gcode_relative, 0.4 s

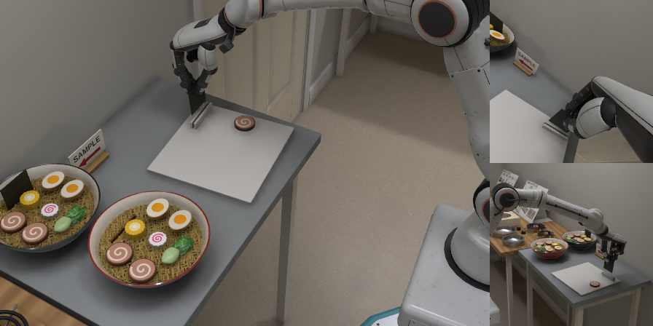R 785 -123 117, 7 0 -100, 100 4 7, 0, tips 21 55 176, 34 73 178, 9 72 178, -14 58 84, -30 58 76. Camera 176 836 955, 32 -64 -70, -90 -44 -1

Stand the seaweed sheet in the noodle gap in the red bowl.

G91 G1 X-12.2 Y77.9 Z37.8 A0.0 B-0.9 C-1.0 S0.1
M100 (ring) -0.1 1.8 -4.0
M100 (little) -0.9 1.5 -4.2
